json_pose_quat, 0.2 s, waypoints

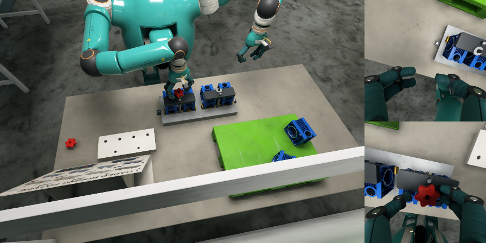R 387 48 163, 0 0 -100, 25 -97 0, 57, tips 0 -37 145, 12 37 147, -12 37 146. L 305 381 221, 0 0 -100, 26 -97 0, 33, tips 0 26 129, 12 -25 131, -12 -24 130. Base. Camera 916 -20 822, -50 7 -87, 17 99 -1
{"right": {"position": [0.387, 0.048, 0.163], "rotation": [0.001, 0.992, 0.124, -0.001], "gripper": 0.057, "thumb": [0.000, -0.037, 0.145], "index": [0.012, 0.037, 0.147], "middle": [-0.012, 0.037, 0.146]}, "left": {"position": [0.305, 0.381, 0.221], "rotation": [0.001, -0.991, -0.131, -0.001], "gripper": 0.033, "thumb": [0.000, 0.026, 0.129], "index": [0.012, -0.025, 0.131], "middle": [-0.012, -0.024, 0.130]}, "base": [0.000, 0.000, 0.000]}

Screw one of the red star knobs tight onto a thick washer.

{"right": {"position": [0.387, 0.048, 0.164], "rotation": [0.002, 0.962, 0.272, 0.000], "thumb": [0.000, -0.038, 0.145]}, "left": {"position": [0.305, 0.380, 0.222], "rotation": [-0.001, -0.991, -0.134, 0.001], "gripper": 0.034, "index": [0.012, -0.025, 0.130], "middle": [-0.012, -0.024, 0.131]}}
